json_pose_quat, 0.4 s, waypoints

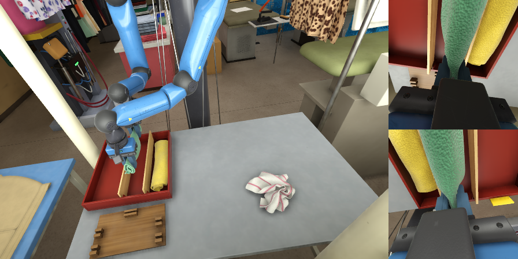R 369 -119 141, 0 0 -100, 42 -91 0, 17. L 530 -42 139, 0 0 -100, -42 91 0, 16. Base. Camera 866 411 708, -68 -32 -66, -32 94 -12
{"right": {"position": [0.369, -0.119, 0.141], "rotation": [0.001, 0.976, 0.216, 0.000], "gripper": 0.017}, "left": {"position": [0.530, -0.042, 0.139], "rotation": [0.001, 0.216, -0.976, -0.001], "gripper": 0.016}, "base": [0.000, 0.000, 0.000]}

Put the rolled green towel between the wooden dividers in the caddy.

{"right": {"position": [0.370, -0.125, 0.087], "rotation": [-0.001, 0.977, 0.214, -0.001], "gripper": 0.013}, "left": {"position": [0.533, -0.049, 0.087], "rotation": [0.001, 0.211, -0.977, 0.001], "gripper": 0.012}}
